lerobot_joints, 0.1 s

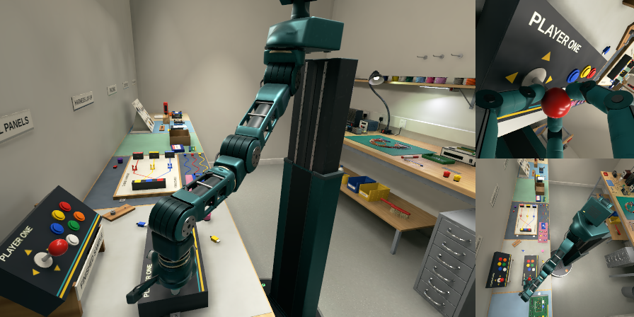R joints -33 52 34 -6 -92 135, 518 176 97, -15 -73 -67, -14 -66 74, 29, tips 0 -22 151, 20 12 152, -20 11 152. Torso joints 753. Base. Camera 639 679 553, -48 -81 -33, -87 50 4
{"j1.pos": -32.8, "j2.pos": 52.1, "j3.pos": 34.4, "j4.pos": -5.8, "j5.pos": -91.7, "j6.pos": 134.6, "grip.pos": 19, "thumb_x.pos": 0.0, "thumb_y.pos": -21.8, "thumb_z.pos": 150.9, "index_x.pos": 20.2, "index_y.pos": 11.6, "index_z.pos": 151.7, "middle_x.pos": -19.9, "middle_y.pos": 11.5, "middle_z.pos": 151.9, "t1.pos": 753.1, "forward.pos": 0.0, "left.pos": 0.0, "turn_left.pos": 0.0}

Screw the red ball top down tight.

{"j1.pos": -33.6, "j2.pos": 48.9, "j3.pos": 41.1, "j4.pos": -6.2, "j5.pos": -94.7, "j6.pos": 130.0, "grip.pos": 21, "thumb_x.pos": 0.0, "thumb_y.pos": -22.4, "thumb_z.pos": 150.6, "index_x.pos": 21.2, "index_y.pos": 12.6, "index_z.pos": 151.7, "middle_x.pos": -20.9, "middle_y.pos": 12.5, "middle_z.pos": 151.9, "t1.pos": 753.0, "forward.pos": 0.0, "left.pos": 0.0, "turn_left.pos": 0.0}
